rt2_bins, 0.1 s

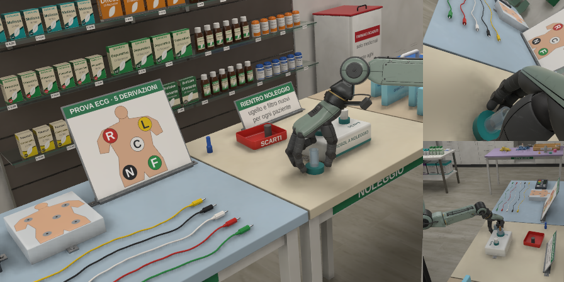R 441 328 883, 0 0 -100, 51 86 0, 51, tips 20 21 149, 31 90 150, 8 91 150, -14 52 68. Base. Camera -395 1202 1452, 77 -51 -37, -59 -80 -12

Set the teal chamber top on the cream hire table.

0 129 127 141 128 128 121 109 128 127 128 128 129 128 128 130 128 128 128 129 128 128 128
